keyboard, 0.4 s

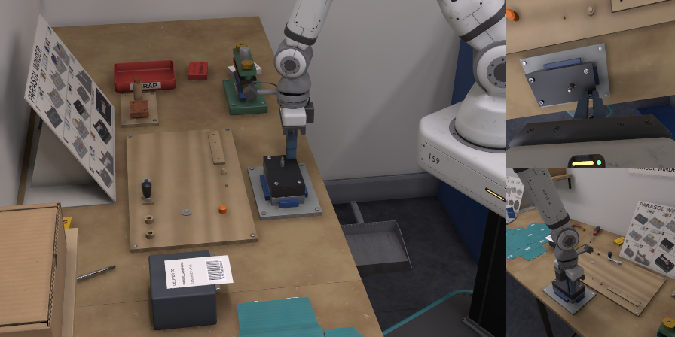R 85 959 1551, 1 100 0, -6 0 100, 7. Base. Camera 1020, 0 54 84, 100 0 0

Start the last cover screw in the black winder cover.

> f1 e1 z6
